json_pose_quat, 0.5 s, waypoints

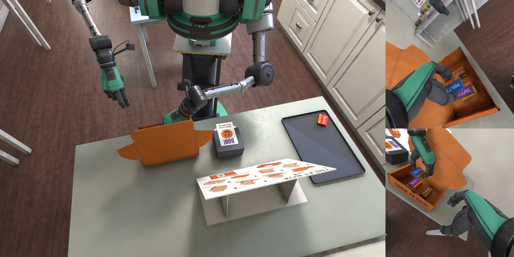R 399 -289 224, 2 0 -100, 92 39 2, 62, tips 15 8 125, 23 85 126, 6 86 125, -10 40 66, -22 39 60. L 472 -72 129, -1 2 -100, -39 92 2, 33, tips 15 -20 124, 24 -68 126, 7 -69 125, -10 -43 55, -22 -42 51. Base. Camera 935 91 927, -51 -9 -86, -12 99 -4
{"right": {"position": [0.399, -0.289, 0.224], "rotation": [0.005, 0.550, 0.835, 0.006], "gripper": 0.062, "thumb": [0.015, 0.008, 0.125], "index": [0.023, 0.085, 0.126], "middle": [0.006, 0.086, 0.125], "ring": [-0.010, 0.040, 0.066], "little": [-0.022, 0.039, 0.060]}, "left": {"position": [0.472, -0.072, 0.129], "rotation": [0.004, 0.199, -0.980, -0.009], "gripper": 0.033, "thumb": [0.015, -0.020, 0.124], "index": [0.024, -0.068, 0.126], "middle": [0.007, -0.069, 0.125], "ring": [-0.010, -0.043, 0.055], "little": [-0.022, -0.042, 0.051]}, "base": [0.000, 0.000, 0.000]}

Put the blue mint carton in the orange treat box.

{"right": {"position": [0.399, -0.289, 0.225], "rotation": [0.007, 0.549, 0.836, 0.008], "thumb": [0.015, 0.009, 0.125], "index": [0.023, 0.086, 0.126], "middle": [0.006, 0.086, 0.126], "ring": [-0.010, 0.040, 0.065], "little": [-0.022, 0.040, 0.059]}, "left": {"position": [0.501, -0.151, 0.123], "rotation": [0.000, 0.199, -0.980, -0.004], "gripper": 0.019, "thumb": [0.016, -0.032, 0.123], "index": [0.023, -0.060, 0.124], "middle": [0.006, -0.065, 0.123], "ring": [-0.011, -0.044, 0.055], "little": [-0.022, -0.041, 0.051]}, "base": [0.000, 0.001, 0.000]}
